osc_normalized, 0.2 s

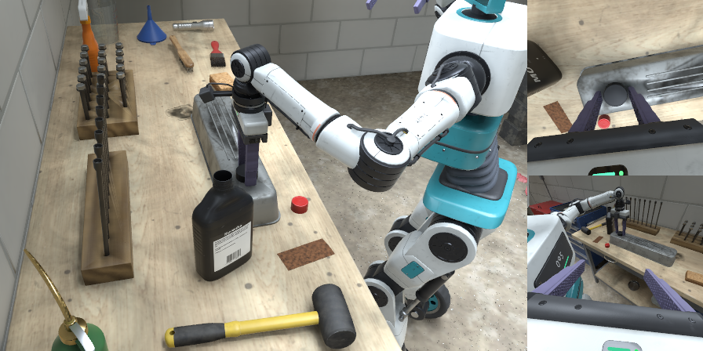R 296 -85 1224, 8 88 -48, 97 -17 -17, 128. L 391 491 989, 3 -2 -100, 71 -71 3, 58. Camera -52 1212 1623, 39 -69 -61, -86 -51 4

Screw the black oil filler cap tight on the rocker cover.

[0.000, 0.000, 0.000, 0.000, 0.000, 0.000, -1.00, 0.002, -0.002, 0.001, -0.020, 0.005, 0.519, 0.10]
